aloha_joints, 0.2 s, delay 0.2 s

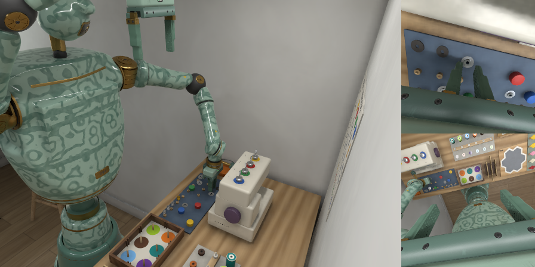R joints 149 0 -104 57 -90 137 -172, 382 11 713, 6 0 -100, 0 -100 0, 110. L joints 75 57 -122 88 90 -49 53, 380 390 50, 1 -1 -100, 1 -100 1, 21. Torso joints 430. Base. Camera 801 -520 847, -42 78 -46, 87 50 4
[1.303, 1.002, -2.134, 1.544, 1.569, -0.848, 0.928, 0.19, 2.600, -0.008, -1.812, 1.001, -1.576, 2.391, -3.005, 1.00, 0.430, 0.000, 0.000, 0.000]

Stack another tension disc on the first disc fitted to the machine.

[1.254, 0.969, -2.128, 1.484, 1.564, -0.804, 0.902, 0.19, 2.600, -0.008, -1.812, 1.001, -1.576, 2.391, -3.004, 1.00, 0.430, 0.000, 0.000, 0.000]
